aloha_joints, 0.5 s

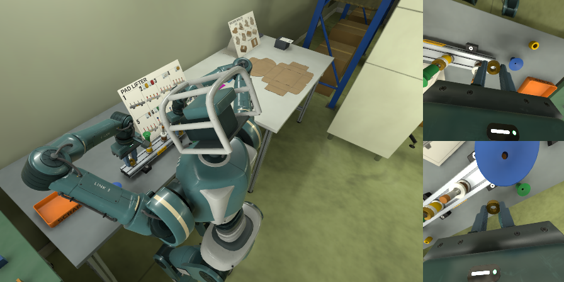R joints -49 127 56 127 -70 77 -97, 350 -207 940, 1 0 -100, -31 -95 0, 27. L joints 130 26 -117 115 -59 71 77, 365 76 968, 0 0 -100, -3 100 0, 27. Torso joints 310. Base. Camera -217 431 1734, 37 -60 -71, -81 -58 7
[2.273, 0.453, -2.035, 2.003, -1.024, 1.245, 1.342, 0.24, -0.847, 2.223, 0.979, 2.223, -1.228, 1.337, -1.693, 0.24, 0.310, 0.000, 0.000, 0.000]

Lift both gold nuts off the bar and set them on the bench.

[2.100, 0.560, -2.034, 2.208, -1.284, 1.192, 0.493, 0.00, -0.883, 2.231, 0.678, 2.341, -1.484, 1.071, -1.130, 0.00, 0.310, 0.000, 0.000, 0.000]
